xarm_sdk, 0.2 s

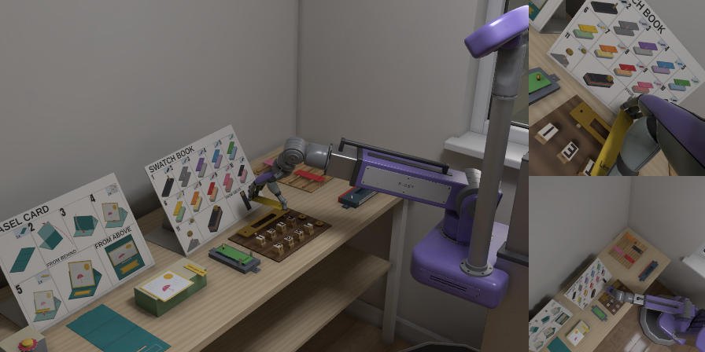R 609 265 105, -7 -5 -100, 100 1 -7, 93, tips 14 -19 118, 21 113 114, 4 113 119, -12 111 116, -28 103 97. Base. Camera -493 1775 1135, 53 -72 -45, -81 -59 0
arm.set_servo_cartesian([608.7, 264.5, 105.3, -176.1, 2.9, 90.8])
arm.set_gripper_position(850)
arm.move_thumb(14.5, -18.9, 117.6)
arm.move_index(21.3, 112.6, 113.9)
arm.move_middle(4.3, 112.5, 118.8)
arm.move_ring(-12.4, 111.4, 116.2)
arm.move_little(-28.5, 103.1, 97.4)
base.move(0.0, 0.0, 0.0)

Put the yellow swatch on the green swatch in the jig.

arm.set_servo_cartesian([599.5, 320.8, 101.3, -175.7, 2.5, 90.9])
arm.move_thumb(13.0, -15.1, 118.5)
arm.move_index(21.2, 108.1, 115.7)
arm.move_middle(4.3, 110.8, 119.3)
arm.move_ring(-12.2, 108.3, 117.2)
arm.move_little(-28.5, 103.2, 97.6)
base.move(0.2, -0.2, 0.0)
